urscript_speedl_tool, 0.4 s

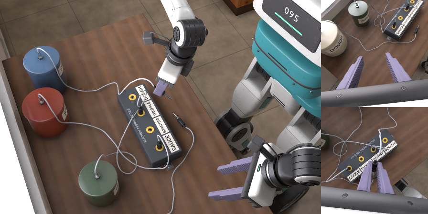R -11 916 681, -27 96 11, 36 0 93, 13. L 133 906 391, -54 81 22, 37 0 93, 60. Camera 1110, -1 83 56, 100 1 0

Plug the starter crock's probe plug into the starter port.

speedl(in_tool([0.035, -0.082, -0.020, 0.31, 0.91, -0.57]), a=5) # right
rq_move(255) # right
speedl(in_tool([0.000, 0.000, 0.000, 0.00, 0.00, 0.00]), a=5) # left
rq_move(135) # left
